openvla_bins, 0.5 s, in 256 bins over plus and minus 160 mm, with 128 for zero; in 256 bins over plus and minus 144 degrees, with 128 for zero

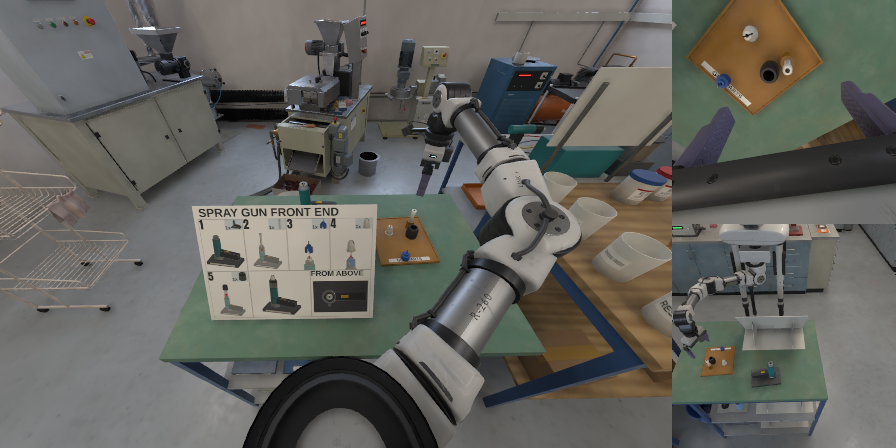R 264 -129 674, -1 72 70, 39 -64 66, 110. Base. Camera 593, 0 -71 -70

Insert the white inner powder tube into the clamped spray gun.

127 166 165 128 128 128 143 128 128 128
